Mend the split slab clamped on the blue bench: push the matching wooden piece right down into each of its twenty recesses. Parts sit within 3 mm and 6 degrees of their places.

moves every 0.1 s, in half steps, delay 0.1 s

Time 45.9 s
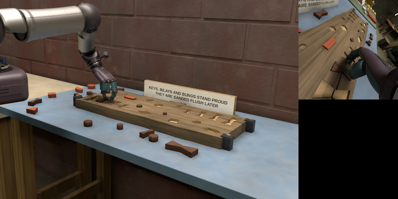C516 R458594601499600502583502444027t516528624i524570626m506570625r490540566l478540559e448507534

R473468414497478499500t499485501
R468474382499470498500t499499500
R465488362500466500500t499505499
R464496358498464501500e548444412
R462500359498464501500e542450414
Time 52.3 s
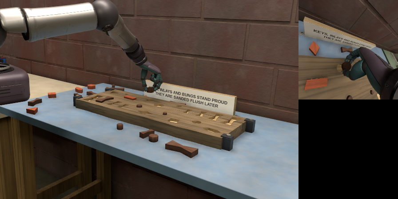C516 R505587611500600500592500540025t514525624i524565626m505565625r490543555l478542551e463506516

R503554501
R499548498500500500500
R499540498
R497530499
Rt505532488m501488495
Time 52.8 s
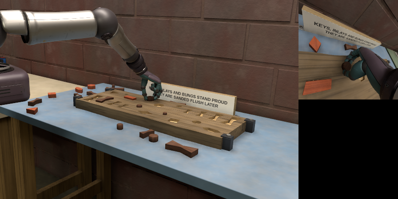C516 R506596612500600501592500539025t514524624i524564626m505565624r490543555l478542551e463511517

Rt504532489m500487495
hold
hold
R499512496t503525492i498487496m500490496
R499500496t501509498i500496499m500497499
R499498498t500499500i500501500m500501500
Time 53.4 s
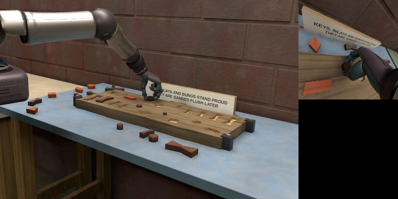C516 R506596612499600501592500539025t514524624i524564625m505564624r490543555l478542551e463512517

R499492496t500497500i500504500m500503500
R499478496t500496500i500506500m500505500
R501462497t501496500i500510500m501508500r500498504l500498504
R509460501t501499500i500507500m501506501l500499503
R519470506t501501500i500503500r500498507l501498506
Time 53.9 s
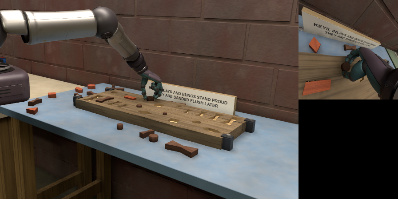C516 R506593612499600501592500540039t514518624i524572625m506572625r490542558l478541553e463509517

R533488510t500502500r500500504l501500503
R539498514r500500502l500500503
R529510509499500498500t500501500r500500502l500500502
R511518502
R499526498r500500502
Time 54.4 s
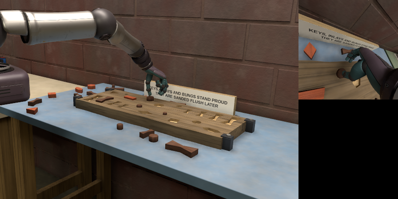C516 R512592614499600500592500540038t515520624i524573625m506574626r490541563l478540558e461513520

R496530495r500500502l501500501
R498536494
R498536494r500499501
R496536495r500499501l500499501
hold
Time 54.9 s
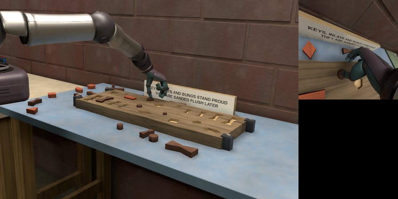C516 R512594614500600501592500540038t515521624i524573625m506574626r490540566l479540559e461515521

hold
hold
R499496496t500496502i500503500m500503500
R498458494t500495502
R490426484t500493502
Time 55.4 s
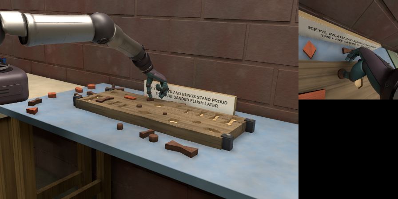C516 R512594614498600500592502540038t515522624i524575625m506575626r490540566l478539560e461514520

R481402470t500496500
R466414444t500500499
R456442428e528426427
R454470427
R459486436t500501500
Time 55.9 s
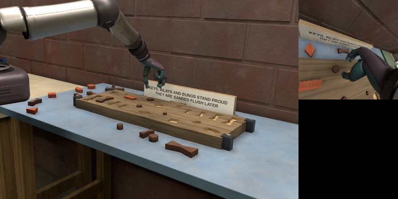C516 R507580606500600500592499540044t515517624i524576625m506577626r490540566l478539560e466498508

R472496457
hold
hold
hold
hold
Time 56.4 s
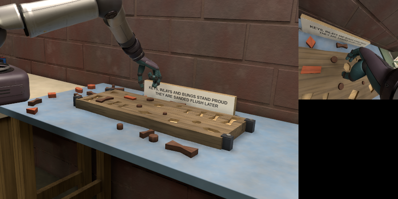C516 R502579599500600500592500540044t515518624i524576625m506577626r490540566l478539560e467494503

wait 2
B503501500
B512502500
B526505500
B539508500
B549510500
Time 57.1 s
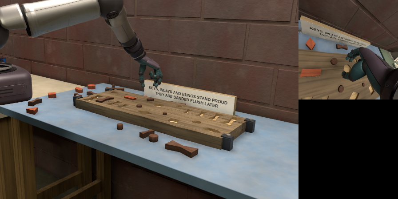C516 R506578604500600500592500540044t515518624i524576625m506577626r490540566l478539560e472494511

B555511500
B557511499
B554510499
B547509500
B538507500
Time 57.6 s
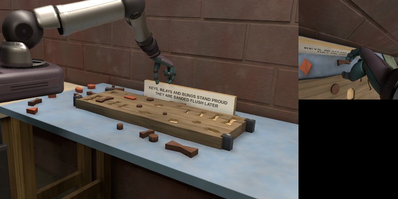C516 R523579628500600500592500539044t515518624i524576625m506577626r490540566l478539560e489494534

B526505500
B512502500
R498496494
hold
hold
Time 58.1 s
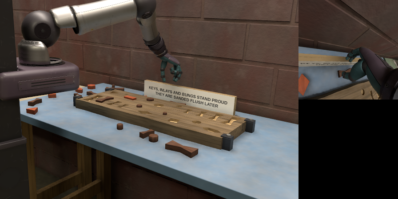C516 R528579635500600500592500540044t515518624i524576625m506577626r490540566l478539560e493494539

hold
hold
hold
hold
hold
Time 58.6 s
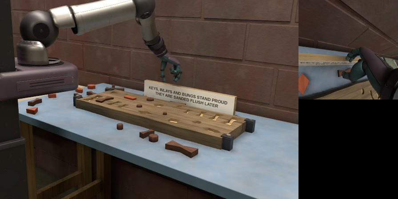C516 R528579635500600500592500539044t515518624i524576625m506577626r490540566l478539560e493494539

hold
R477502508500506500500
R453506516500512500500
R421510529500520500500
R405514537500526500500
R392516543500530500500
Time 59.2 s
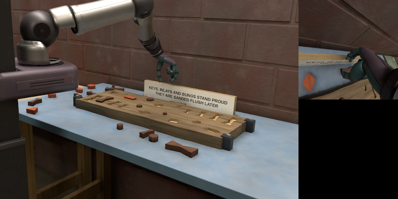C516 R521580638500600500595500533044t515518624i524576625m506577626r490540566l478539560e490494546

R390522542500532500500
R397540539500530500500
R414560532500524500500
R441586520500516500500
R467600509e483572542
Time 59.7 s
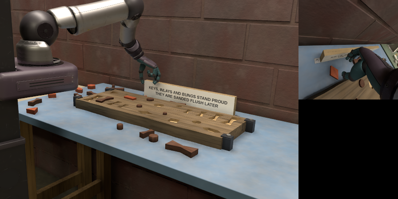C516 R500588647500600500599500513044t515518624i524576625m506577626r490540566l478539560e481499561

R488598502
R496582499
R497552499
R499526496
hold
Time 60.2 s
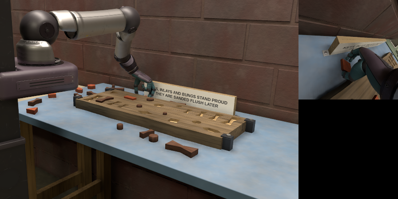C516 R497605648500600500599500511044t515518624i524576625m506577626r490540566l478539560e480510565

hold
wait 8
R501496497
hold
hold
Rt500505500i500495500m500494500
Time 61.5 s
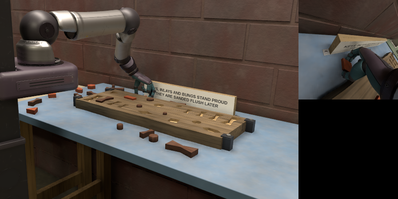C516 R497606648500600500599500511044t515518624i524576625m506577626r490540566l478539560e480510565

hold
Rt500505500i500495500m500494500
Rt500504500i500495500m500494500
Rt500504500i500495500m500494500
Rt500501500i500499500m500499500
Rt501513497i499496499m500495498r500500499l501500499
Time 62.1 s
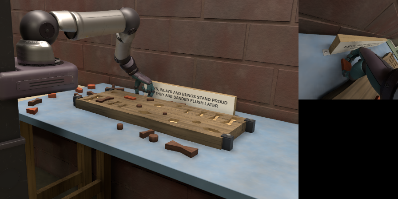C516 R498605648500600500599500511032t515522625i524569626m506569626r490540566l478539560e480510565

Rt502525493i499490497m500490495r500500497l501500497
Rt503532488i498485495m499485493
Rt502531489r500500497l501500497
R499484498i498484496m499484494r500500497l501501497
R499458498r500500497
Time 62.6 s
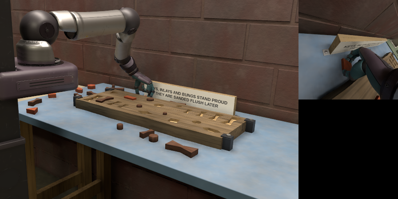C516 R497605648500600500599500511029t515525624i523569625m506568625r490540562l479539556e480510565

R501422496t503531489r500500497l500500498
R501392491r500501497l500500498
R502392480500494500500
R500416462500482500500
R502450438498470501500i498484495r500501498l500501498
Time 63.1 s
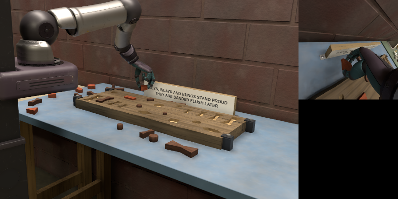C516 R498588646500600500599500514029t515525624i523569626m506568625r490541558l479540553e482497559

R501476417500460500500
R502490406500454500500e547456397
R500496401500452500500r499501499l500501499
R499498399501452502500
R499498399501452502500
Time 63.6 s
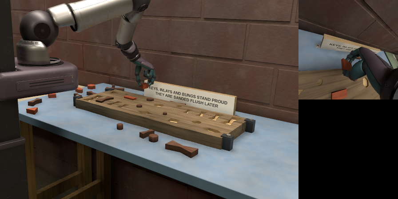C516 R498585628500600500590500544029t515525624i523569625m506568625r490542556l478541551e490487539

R499498399501452502500
R499500399500452500500
R499498399500452500500e511470389
R499500399500452500500e504472389
R499498399499452503500e497472391
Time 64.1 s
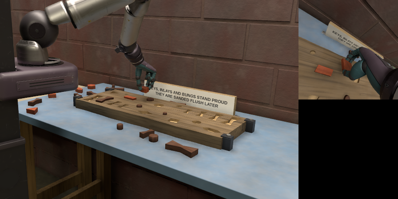C516 R498585607500600500570500571029t515525624i523569625m506568625r490542556l478541551e494479516

R500498401501452502500e487466399
R500498401500452500500e478460410
R500500401500452500500e470452424
R500500401500452500500
R500500401500452500500
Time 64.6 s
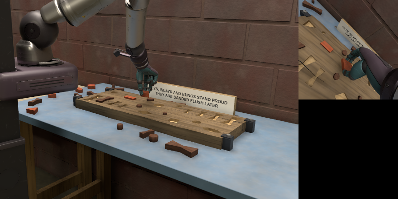C516 R498585587500600500541500591029t515525624i523569625m506568625r490542556l478541551e489471498

R500498401500452500500
R501498403501452502500t502531489i499484495r500501499
R499498410501456502500
R498498420499462503500
R496498440498472501500
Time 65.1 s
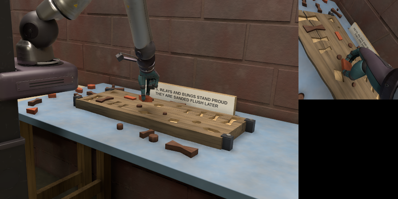C516 R499585568500600500510500599029t515525624i524568625m506568625r490543556l478541551e481460495

hold
hold
R498500494
hold
hold
hold
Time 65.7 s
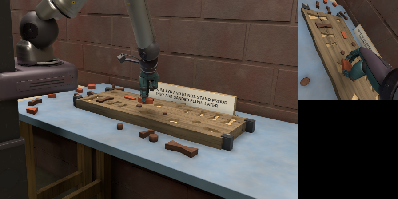C516 R498585564500600499503501600029t515525624i524568625m506568625r490543556l478541551e479458495

hold
hold
R498498501
R499500503
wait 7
R498520501501500502500
R498540501501500504500
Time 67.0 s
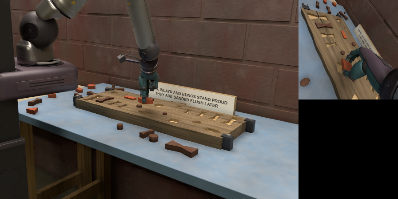C516 R499585564500600499503501600029t515525624i524568625m506568625r490543556l478541551e480459495

R498552501
R497550499
R497540499e528540490
R497532499
R497530499
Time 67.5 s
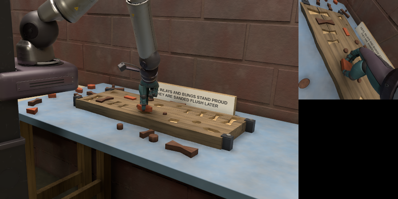C516 R498594564498600500503500600029t515525624i524568625m506568625r490543556l478541551e487468493

R497532499
R497524499t504531489
R499522498500500500500
hold
hold
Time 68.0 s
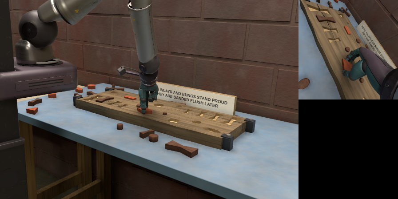C516 R498597564498600500503500600028t514524624i524567625m506567625r490543556l478541551e488470493

hold
R497510499t502517496i499493498m500492498
R497500499t500501500i500500501m500499500
R498496501t500498500i500502500m500502500
R497492499t500496500i500504500m500504500
R497480499t500496500i500506500m500506500r500499502l500499501
